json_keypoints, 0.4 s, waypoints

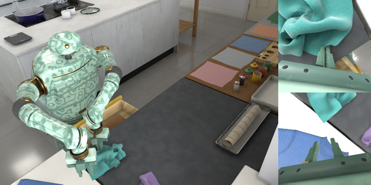R 690 -316 895, -1 0 -100, 63 77 -1, 35. L 550 -151 799, 0 0 -100, -82 -57 0, 3. Base. Camera 1297 -563 1734, -58 55 -60, 72 69 -6
{"right": {"points": [691.3, -315.6, 1015.3, 673.0, -337.3, 895.5, 707.7, -294.8, 895.1]}, "left": {"points": [550.6, -150.5, 919.1, 540.9, -157.1, 799.1, 559.7, -144.0, 799.0]}, "base": [0.0, 0.0, 0.000]}

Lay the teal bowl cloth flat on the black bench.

{"right": {"points": [676.4, -302.3, 1015.8, 654.4, -320.3, 896.0, 696.1, -284.6, 895.6]}, "left": {"points": [561.4, -77.0, 927.6, 549.3, -81.5, 807.7, 573.6, -73.0, 807.6]}}
